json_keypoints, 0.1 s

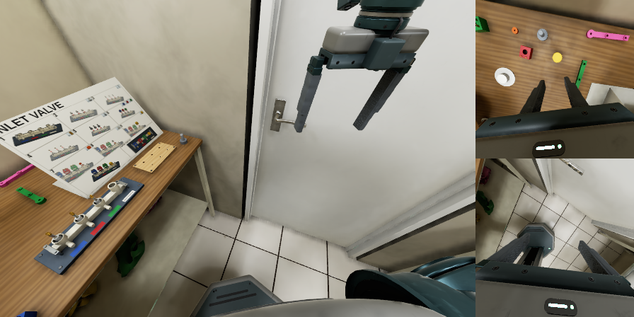R 391 -267 315, 0 0 -100, -12 -99 0, 128. L 482 733 128, 0 -2 -100, 98 -22 0, 50. Base. Camera 133 -12 514, 69 -12 -72, -18 -98 0
{"right": {"points": [390.8, -266.1, 435.5, 400.1, -193.1, 315.2, 382.2, -340.0, 315.8]}, "left": {"points": [482.4, 734.4, 247.9, 516.2, 724.9, 127.9, 447.9, 740.1, 127.9]}, "base": [0.0, 0.0, 0.000]}

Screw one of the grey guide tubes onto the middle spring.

{"right": {"points": [390.8, -266.4, 435.6, 400.0, -193.4, 315.3, 382.1, -340.3, 315.9]}, "left": {"points": [486.9, 805.8, 242.2, 521.7, 802.5, 122.2, 452.0, 809.2, 122.2]}}
